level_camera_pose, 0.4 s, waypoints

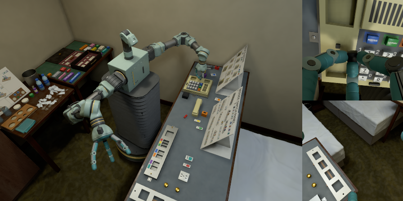R -207 744 393, 39 49 -78, -88 44 -16, 142, tips 0 -82 147, 71 41 147, -71 41 147. L 366 1100 1336, 0 100 -1, 24 -1 -97, 8, tips 0 15 146, 14 -8 146, -5 -3 145. Base. Camera 1182, -4 71 70, 100 6 0
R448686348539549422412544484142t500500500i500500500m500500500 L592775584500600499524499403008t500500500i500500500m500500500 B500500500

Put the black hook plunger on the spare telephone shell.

R448686348538549422412544484142 L593780591500600500510500401000t500495498i494506497m502501499
